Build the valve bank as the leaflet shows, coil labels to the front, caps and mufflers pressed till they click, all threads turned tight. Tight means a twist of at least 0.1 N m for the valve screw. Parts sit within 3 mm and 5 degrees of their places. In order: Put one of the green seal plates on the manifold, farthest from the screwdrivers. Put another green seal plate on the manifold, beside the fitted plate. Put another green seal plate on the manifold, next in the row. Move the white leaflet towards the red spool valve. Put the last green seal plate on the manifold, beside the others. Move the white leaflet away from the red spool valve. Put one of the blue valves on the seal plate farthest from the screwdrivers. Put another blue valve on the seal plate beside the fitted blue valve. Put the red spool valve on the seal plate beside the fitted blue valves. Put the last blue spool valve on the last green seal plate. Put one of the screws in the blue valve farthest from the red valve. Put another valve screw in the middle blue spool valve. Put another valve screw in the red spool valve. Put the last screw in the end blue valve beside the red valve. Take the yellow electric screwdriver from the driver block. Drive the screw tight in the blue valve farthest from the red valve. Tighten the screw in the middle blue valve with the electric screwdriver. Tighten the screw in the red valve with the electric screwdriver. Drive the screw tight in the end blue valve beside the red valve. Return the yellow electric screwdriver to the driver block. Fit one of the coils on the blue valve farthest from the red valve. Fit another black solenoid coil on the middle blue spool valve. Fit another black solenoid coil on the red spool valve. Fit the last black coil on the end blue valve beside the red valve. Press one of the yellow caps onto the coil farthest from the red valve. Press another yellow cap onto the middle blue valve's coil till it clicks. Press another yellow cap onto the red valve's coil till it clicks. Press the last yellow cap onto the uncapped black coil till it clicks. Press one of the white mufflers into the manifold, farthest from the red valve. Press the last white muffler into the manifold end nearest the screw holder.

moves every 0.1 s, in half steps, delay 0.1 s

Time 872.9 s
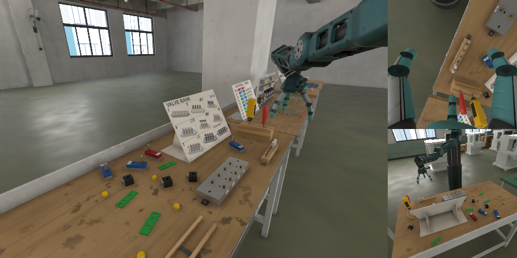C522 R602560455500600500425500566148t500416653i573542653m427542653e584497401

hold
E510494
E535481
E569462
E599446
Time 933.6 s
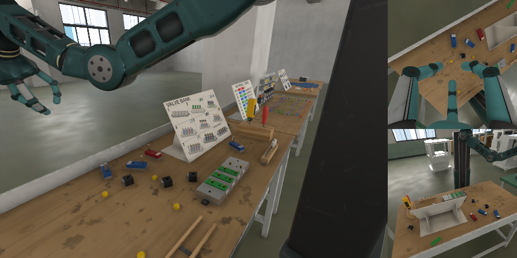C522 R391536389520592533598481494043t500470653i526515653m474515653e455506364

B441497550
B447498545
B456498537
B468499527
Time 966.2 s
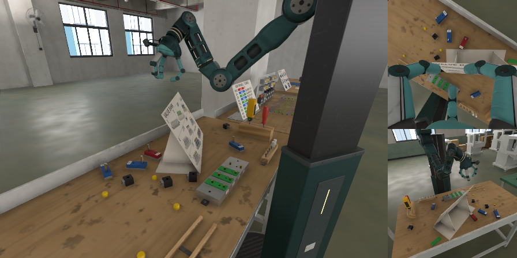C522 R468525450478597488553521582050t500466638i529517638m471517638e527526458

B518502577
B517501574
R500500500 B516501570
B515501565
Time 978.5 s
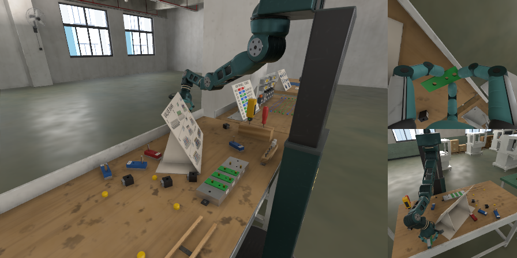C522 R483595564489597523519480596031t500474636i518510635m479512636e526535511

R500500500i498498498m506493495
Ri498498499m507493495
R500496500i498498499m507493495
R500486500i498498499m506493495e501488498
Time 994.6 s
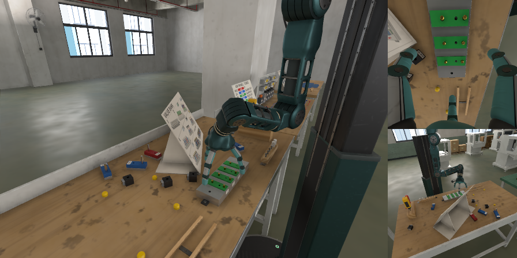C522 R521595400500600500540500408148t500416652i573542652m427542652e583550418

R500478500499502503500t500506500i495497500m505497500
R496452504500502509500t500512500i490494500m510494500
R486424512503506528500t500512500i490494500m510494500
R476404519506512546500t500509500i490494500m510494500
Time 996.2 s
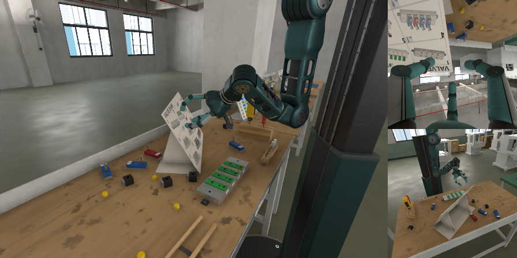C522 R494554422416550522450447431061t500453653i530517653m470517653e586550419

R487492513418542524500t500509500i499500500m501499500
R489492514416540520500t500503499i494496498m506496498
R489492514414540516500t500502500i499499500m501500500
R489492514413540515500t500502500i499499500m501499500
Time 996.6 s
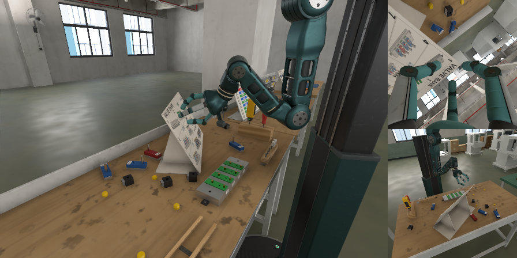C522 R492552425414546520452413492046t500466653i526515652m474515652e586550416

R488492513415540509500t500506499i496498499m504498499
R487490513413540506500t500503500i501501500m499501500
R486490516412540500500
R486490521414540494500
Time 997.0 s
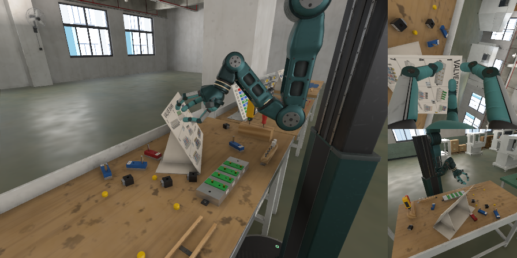C522 R489550428416551516467427559039t500470652i523513652m477513652e581550415

R485490523417540486500
R480488528418542476500
R476484537427546467500
R472482548438552457500
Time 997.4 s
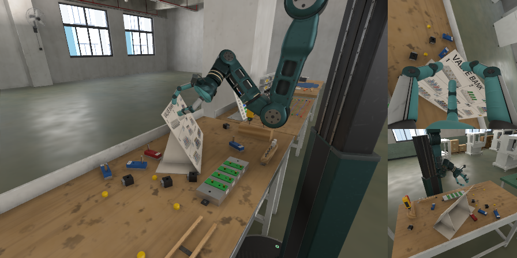C522 R486549433425566505488480597044t500469653i526515652m474515652e570550421

R469482558459564454500
R467480568477574451500
R471482571493582454500
R474486573502588461500
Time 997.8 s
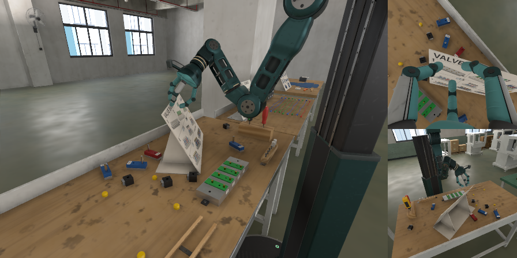C522 R480545446453588508533509594044t500469653i526515652m474515652e551544433

R477490574508588462500
R481494573511588463500
R482498572513590469500
R483502569514588475500
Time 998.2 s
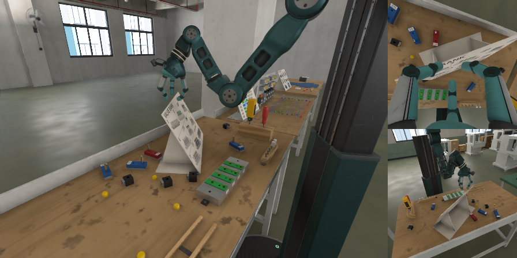C522 R476543463494596528584489554044t500469653i526515652m474515652e534535437

R490506556512572489500
R496510540513552503500
R501512524513532507500
R503512510509516504500
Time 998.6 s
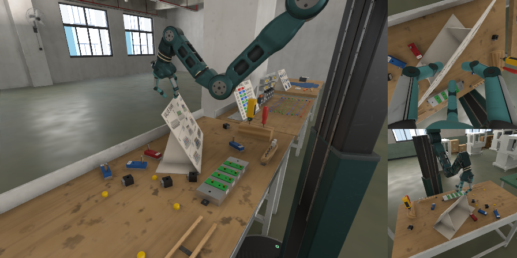C522 R474544475520593531598478502044t500469653i526515652m474515652e526529438

R502508504504506503500
hold
hold
hold
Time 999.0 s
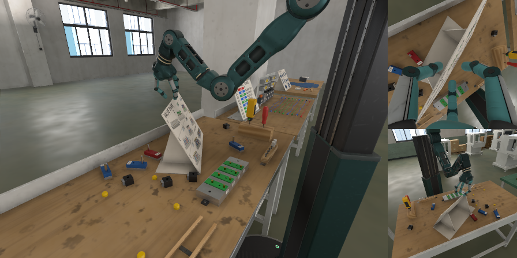C522 R474546477520592532598481494044t500469653i526515652m474515652e527530437

hold
hold
R503508501503500501500
R504516503503502501500
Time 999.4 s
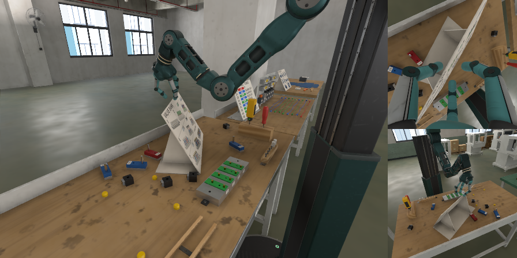C522 R474546477520592533598481494044t500469653i526515652m474515652e528530437

R503520505
R504518507
R505520506
R505520506
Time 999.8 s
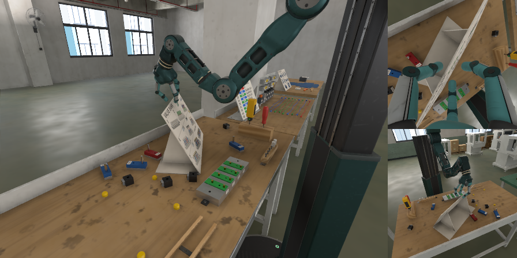C522 R475550478520592533598481493044t500469653i526515652m474515652e530532436

R505520509
R505520509
R504520507
R504520507
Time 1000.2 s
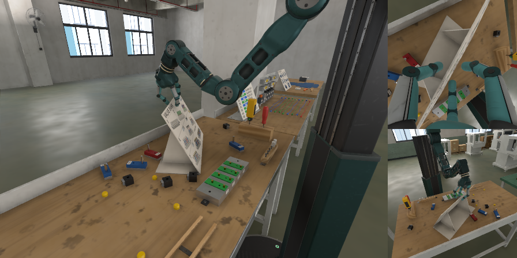C522 R476554480520592533598481493044t500469653i526515652m474515652e532534436

R504516504
R504510503
R501504502
hold
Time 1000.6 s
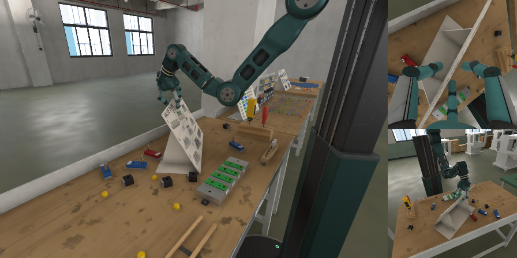C522 R477557481520592533598481493044t500469653i526515652m474515652e534535436

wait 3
Rt500505500i497498500m504498500
hold
Rt500505500i496498500
Rt500505500i497498500m504498500
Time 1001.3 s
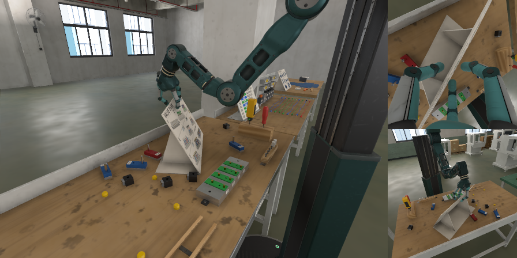C522 R477557481520592533598481493038t500473653i524514652m476514652e534535436

Rt500505500i497498500m504498500
Rt500505500i496498500m504498500
Rt500505500m504498500
Rt500505500i496498500m504498500
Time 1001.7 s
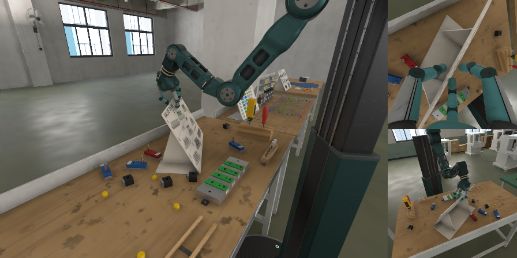C522 R477557481520592533598481493028t500479653i520512652m481511652e534535436

Rt500505500i496498500m504498500
Rt500505500m504498500
Rt500505500i496498500m504498500
Rt500505500i496498500m504498500
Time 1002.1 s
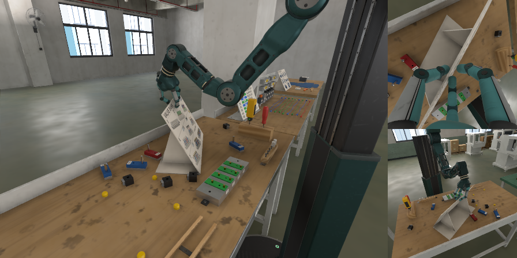C522 R477557481520592533598481493017t500485653i516509652m485509652e534535436

Rt500500499i496498500m504498500
Rt500500499i496498500m504497500
Ri496498500m505497499
Ri496498500m506497499
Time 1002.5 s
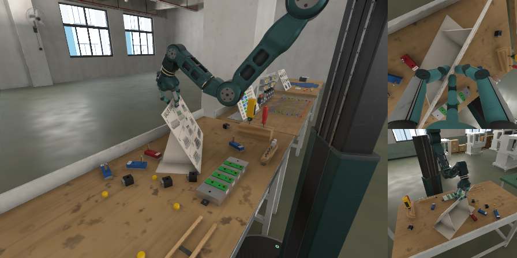C522 R477557480520592533598481493011t500486653i512507652m488507653e534535436

Rt500501500i496498500m506497499
Ri496498500m506497499
Ri496498500m506496499
Rt500506497i495497497m507496495
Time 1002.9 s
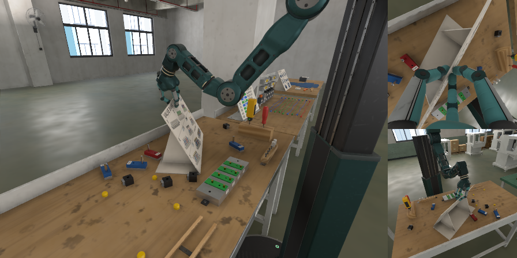C522 R477557480520592533598481493006t500486653i508504653m491505654e534535436

Rt500515492i486492489m518490487
Rt500523487i477487481m527484478
Rt500524485i476486479m529483476
Rm528484477
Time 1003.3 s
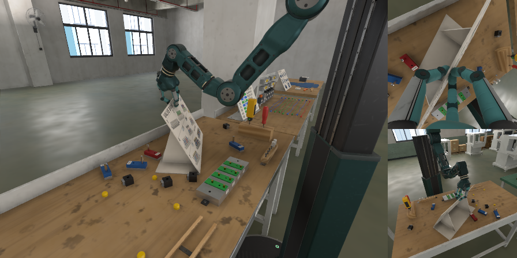C522 R477557481520592533598481493001t500487653i504502650m493504652e534535436

Rt500524485
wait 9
R502498499
R506496499500500504500
R515492499
R521488498500500504500
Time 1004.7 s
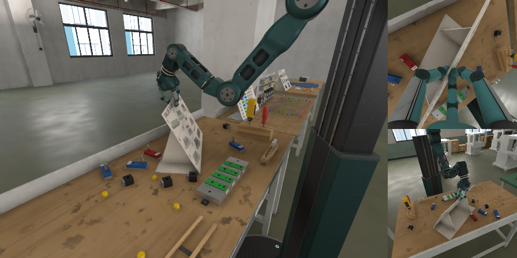C522 R477557480520592533598481493000t500487652i504502650m493504652e534535436

R530484498499500507500
R537482497500500509500
R542482499500500509500
R546482497500500509500
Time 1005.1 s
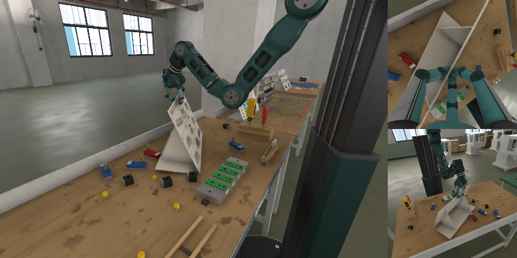C522 R483554480516593533599486493000t500487652i504502650m494504652e539538436

R550482497502500508500
R552482496502500508500t500523486
R552484496500500509500
R550486497500500509500
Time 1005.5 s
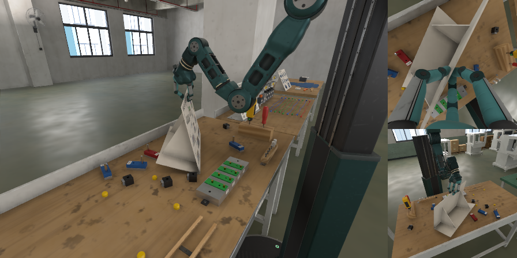C522 R494550479510594534599492493000t500488652i504502650m494504652e546541435

R547488496501500506500
R543488496501500506500
R535490498500500504500
R528494497500500504500
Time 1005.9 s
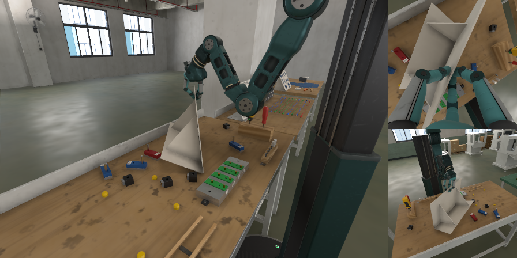C522 R504548479504594535600498493000t500489652i504502650m494504652e553544433

R520496499
R513494498
R506488499
R502484499
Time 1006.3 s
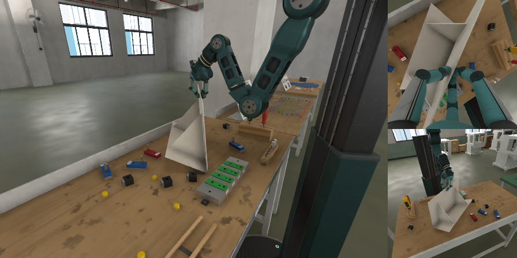C522 R508547478502594535600500493000t500489652i504502650m494504652e556545433

R500486500
hold
R500498500
hold
